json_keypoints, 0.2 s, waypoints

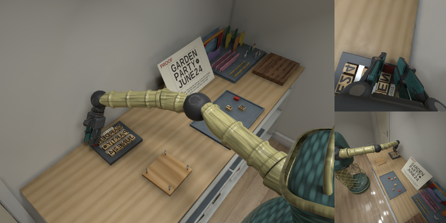R 1007 3 80, -2 42 -91, 100 2 -1, 31. Base. Camera 124 343 1149, 50 -50 -71, -70 -71 1
{"arm": {"points": [1009.6, -47.4, 188.4, 981.9, 2.7, 79.9, 1033.0, 3.7, 79.4]}, "base": [0.0, 0.0, 0.000]}

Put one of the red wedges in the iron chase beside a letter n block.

{"arm": {"points": [1007.8, -48.7, 186.8, 985.1, 1.9, 78.3, 1027.8, 3.1, 78.3]}}
